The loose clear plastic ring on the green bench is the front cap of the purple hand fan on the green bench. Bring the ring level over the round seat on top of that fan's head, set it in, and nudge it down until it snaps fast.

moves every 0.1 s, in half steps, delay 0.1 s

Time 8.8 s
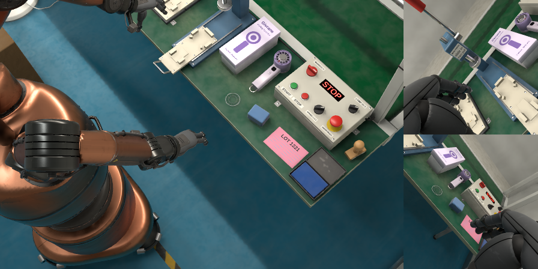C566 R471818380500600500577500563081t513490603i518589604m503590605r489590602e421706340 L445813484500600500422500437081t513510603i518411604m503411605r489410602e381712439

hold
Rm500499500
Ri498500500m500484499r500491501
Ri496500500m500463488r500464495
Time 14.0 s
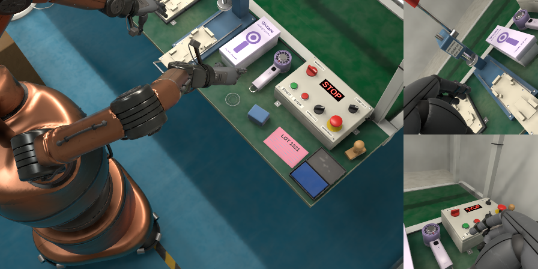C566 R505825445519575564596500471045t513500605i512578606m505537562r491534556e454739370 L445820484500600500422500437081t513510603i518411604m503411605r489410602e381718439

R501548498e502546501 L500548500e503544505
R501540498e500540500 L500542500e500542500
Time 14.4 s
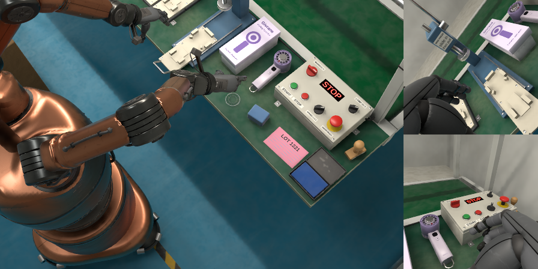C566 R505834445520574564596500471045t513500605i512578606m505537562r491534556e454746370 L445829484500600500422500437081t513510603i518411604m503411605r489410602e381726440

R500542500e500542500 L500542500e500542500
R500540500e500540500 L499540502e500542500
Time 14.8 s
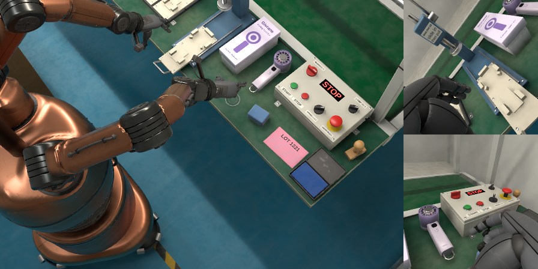C566 R505843445519574564596500471045t513500605i512578606m505537562r491534556e454756370 L445838484500600500422500437081t513510603i518411604m503411605r489410602e382735440

R500540500e500542500 L500540500e500542500
R500538500e500540500 L498540499e500540500
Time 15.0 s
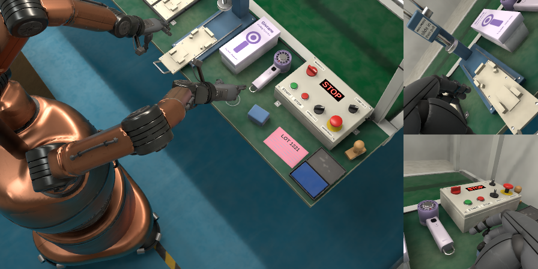C566 R505849445519575564596500471045t513500605i512578606m505537562r491534556e455763370 L445844484500600500422500437081t513510603i518411604m503411605r489410602e382742440

R500536500e498538499 L498538499e498538499
R498530499e496534499 L500530500e495536494
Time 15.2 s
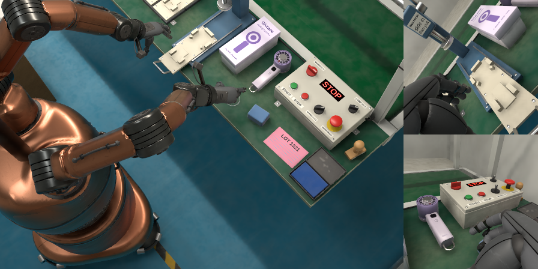C566 R505852445519574564596500471045t513500605i512578606m505537562r491534556e455765370 L445847484500600500422500437081t513510603i518411604m503411605r489410602e382744440

R498518499e494522498 L500518500e494526492
hold
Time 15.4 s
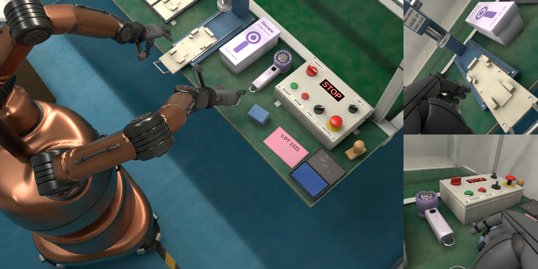C566 R505855445519574564596500471045t513500605i512578606m505537562r491534556e454768370 L445850484500600500423500437081t513510603i518411604m503411605r489410602e381748439

R500500500
hold
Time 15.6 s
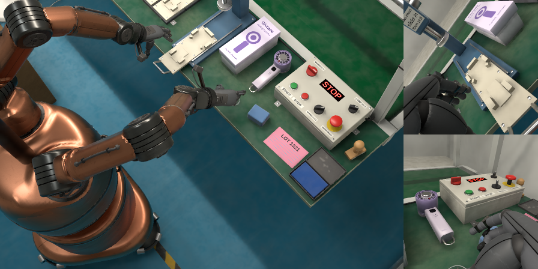C566 R505855445520574564596500471045t513500605i512578606m505537562r491534556e454769370 L445850484500600500422500437081t513510603i518411604m503411605r489410602e381749439

hold
hold
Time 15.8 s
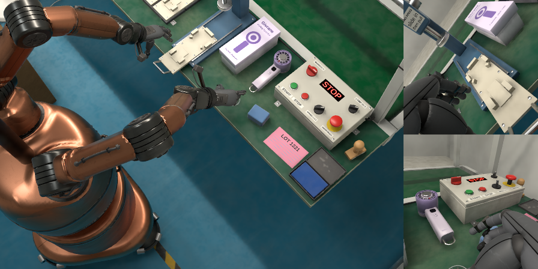C566 R505856445519574564596500471045t513500605i512578606m505537562r491534556e454769370 L445851484500600500422500437081t513510603i518411604m503411605r489410602e381749439

R498504499t500501500
R498508499t500509501i501491501m500500499r500500499
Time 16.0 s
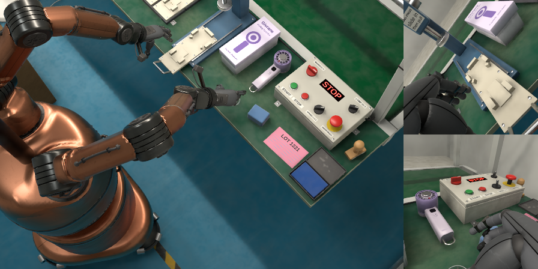C566 R504856445520574564596500471045t513500605i512578606m505537562r491534556e454770370 L445851484500600500422500437081t513510603i518411604m503411605r489410602e381749439

R499516502t500503500i500497500m500500501r501500500
R499522502t500510500i500490500m500500499r500500499
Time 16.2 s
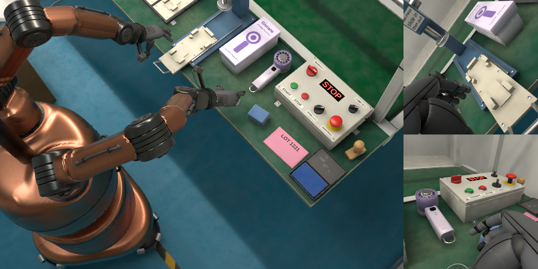C566 R504857445519574564596500471039t513504605i513574606m505537562r491534555e454770370 L445851484500600500422500437081t513510603i518411604m503411605r489410602e381749439

R499528502501500498500t500499499i500502499m500500501r500500501
R498530499t500508500i501492500m500500499r500500499
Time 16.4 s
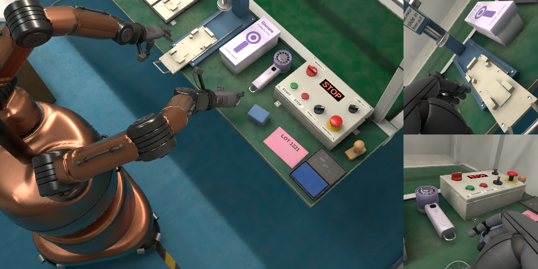C566 R504860445520574564596500471034t513507605i513571606m505537562r492534555e455772371 L445851484500600500422500437081t513510603i518411604m503411605r489410602e381749439

R498532499t500496500i500505500m500500501r500500501
R499532502499500498500t500496500
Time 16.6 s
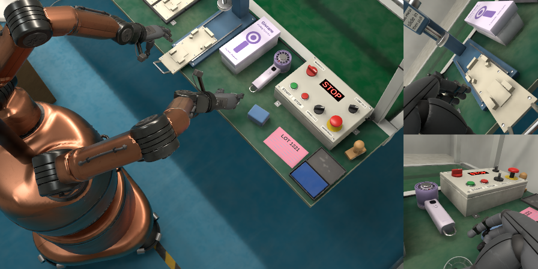C566 R504863445520574564596499471032t513509605i513570606m505537562r492534555e457775371 L445851484500600500422500437081t513510603i518411604m503411605r489410602e381749439

R499530502
R499524502
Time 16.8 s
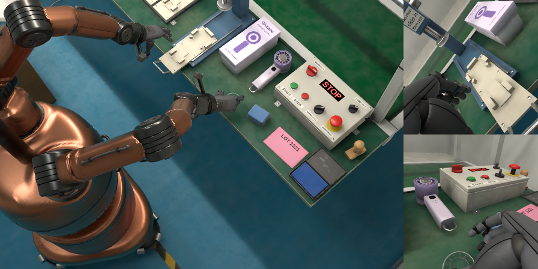C566 R504867445521574563596498471038t513505605i513574606m505537563r492534556e458778372 L445851484500600500422500437081t513510603i518411604m503411605r489410602e381749439

R498518501
R498512501
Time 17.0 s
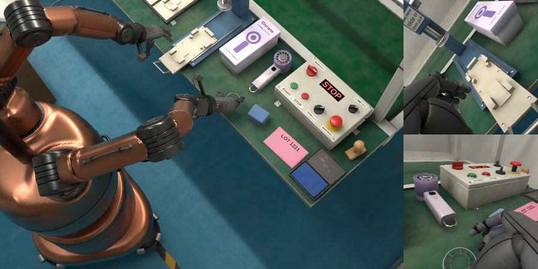C566 R504869446521574563596498471040t513504605i513575606m505537563r492534556e459780373 L445851484500600500422500437081t513510603i518411604m503411605r489410602e381749439

Rr500500499
hold
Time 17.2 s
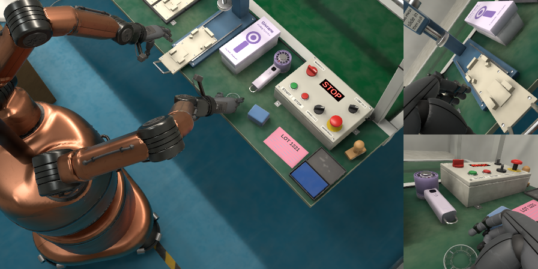C566 R504871446521574563596498471040t513503605i513575606m505537563r492534556e459781373 L445851484500600500422500437081t513510603i518411604m503411605r489410602e381749439

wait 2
R500500500
R500504500
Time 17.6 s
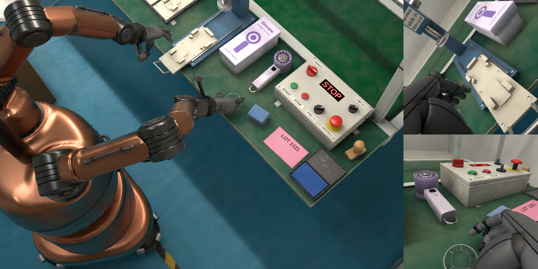C566 R504871446521574563596498471040t513503605i513575606m505537563r492534555e459781373 L445851484500600500422500437081t513510603i518411604m503411605r489410602e381749439

R500508500
R502508501
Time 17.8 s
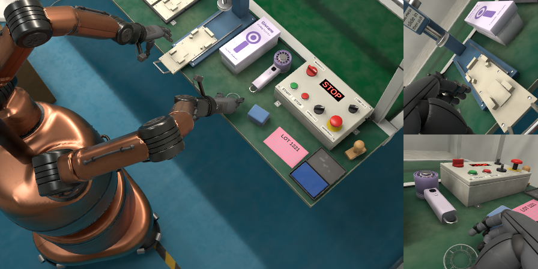C566 R504871446521574563596498471040t513503605i513575606m505537563r492534555e460782373 L445851484500600500422500437081t513510603i518411604m503411605r489410602e381749439

R502508501
R500508500
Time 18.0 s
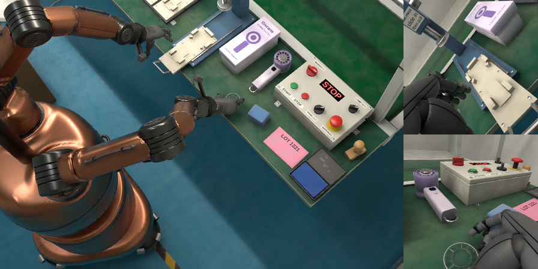C566 R504872446521574563596498471040t513503605i513575606m505537563r492534555e460782374 L445851484500600500422500437081t513510603i518411604m503411605r489410602e381749439

R500508500
R500506500
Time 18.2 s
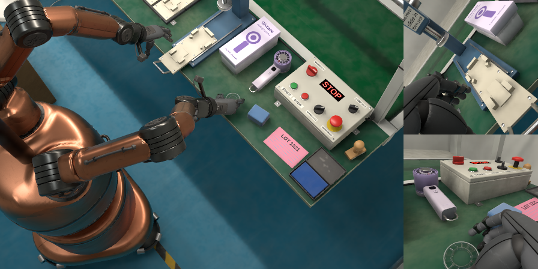C566 R504873446521574564596498471040t513503605i513575606m505537563r492534555e460783374 L445851484500600500422500437081t513510603i518411604m503411605r489410602e381749439

R500504500
R501502498
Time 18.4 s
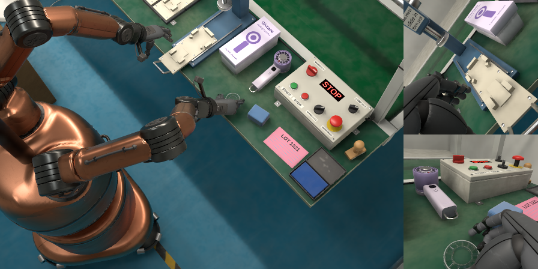C566 R504874446521574564596498471040t513503605i513575606m505537563r492534555e460784374 L445851484500600500422500437081t513510603i518411604m503411605r489410602e381749439

R501502498
R498502499
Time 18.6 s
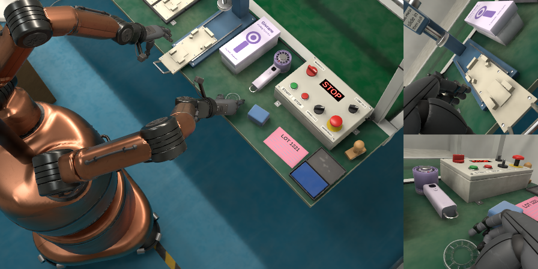C566 R505874446521574563596498471040t513503605i513575606m505537563r492534555e461784374 L445851484500600500422500437081t513510603i518411604m503411605r489410602e381749439

hold
hold
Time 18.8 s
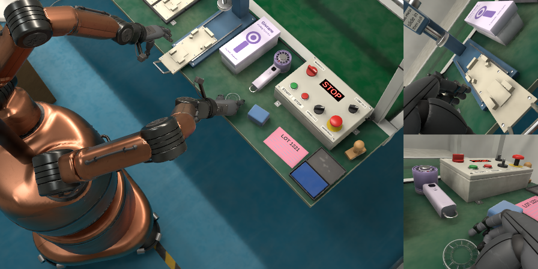C566 R505874446521574563596498471040t513503605i513575606m505537563r492534555e461784374 L445851484500600500422500437081t513510603i518411604m503411605r489410602e381749439

R500500500
R500502500
hold
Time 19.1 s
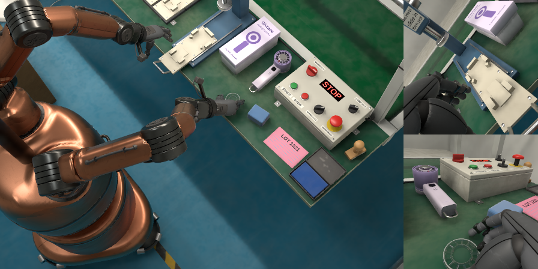C566 R504874446521574563596498471040t513503605i513575606m505537563r492534555e461784374 L445851484500600500422500437081t513510603i518411604m503411605r489410602e381749439

hold
R500502500
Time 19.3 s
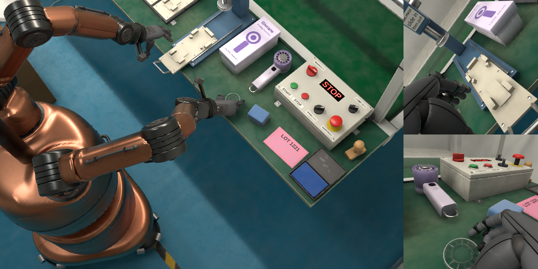C566 R504875446521574563596498471040t513503605i513575606m505537563r492534555e461785374 L445851484500600500422500437081t513510603i518411604m503411605r489410602e381749439

hold
hold
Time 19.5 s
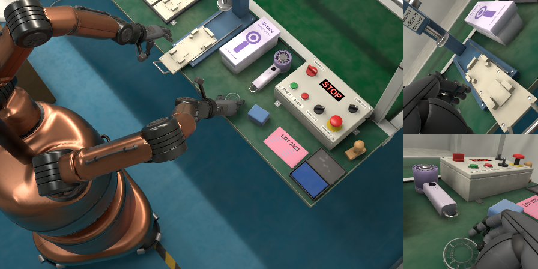C566 R504875446521574563596498471040t513503605i513575606m505537563r492534555e461785374 L445851484500600500422500437081t513510603i518411604m503411605r489410602e381749439

R498500499
R498502499
Rt499500500
R500502500
R500504500
R500500500
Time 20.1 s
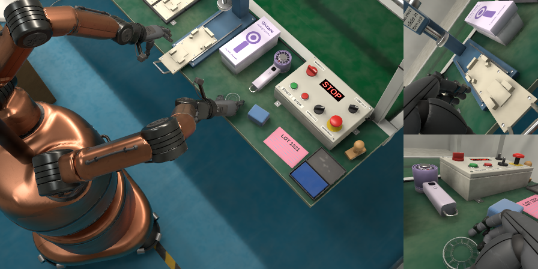C566 R504875446521574564596498471040t514503605i513575606m505537563r492534555e461785374 L445851484500600500422500437081t513510603i518411604m503411605r489410602e381749439

hold
Rt497500499
hold
